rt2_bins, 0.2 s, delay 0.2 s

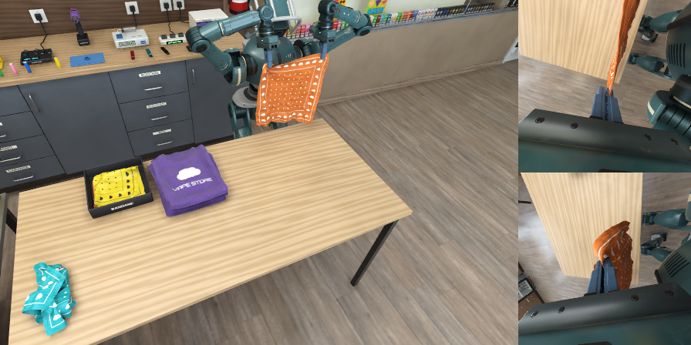R 274 -131 435, 34 0 -94, -94 -9 -34, 3. L 273 157 434, 19 1 -98, -98 0 -19, 2. Base. Camera 1435 -766 1102, -61 33 -72, 42 90 6

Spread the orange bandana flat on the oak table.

0 128 128 128 128 128 128 255 128 128 128 128 128 128 255 128 128 128
